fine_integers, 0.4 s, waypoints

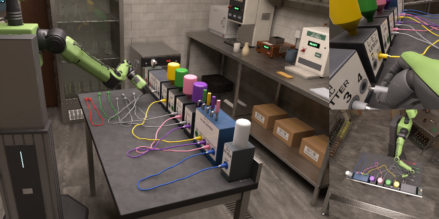R 354 -653 84, 21 -61 -76, -97 -25 -7, 4, tips 17 34 124, 16 60 125, 7 45 62, -10 43 55. Base. Camera -1518 -470 845, 90 -13 -42, -13 -99 4
35428,-65320,8414,20759,-16434,8163,363,1673,3388,12394,1551,6023,12544,690,4480,6213,-1002,4331,5545,0,0,0

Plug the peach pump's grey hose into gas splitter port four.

34935,-65765,7361,20668,-16787,7787,0,1773,4188,12194,1651,5123,12245,686,4482,6204,-1074,4266,5591,-7,0,0
